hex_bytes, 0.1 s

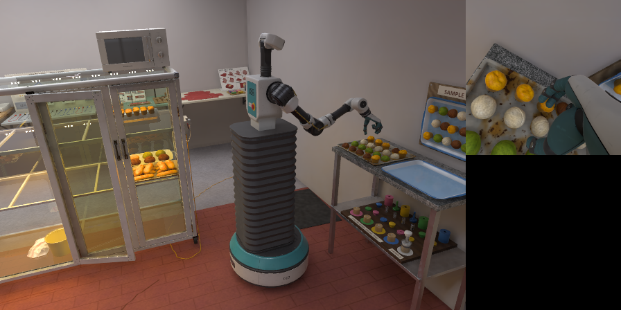R 841 695 1965, 0 100 0, 99 0 12, 56, tips 15 12 124, 24 82 125, 6 82 125, -9 40 66, -21 39 60. Base. Camera 807, -2 38 93, 100 5 0

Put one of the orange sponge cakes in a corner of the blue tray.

8008008008008008006BC800800800800800800800800800800800800800800800880830800
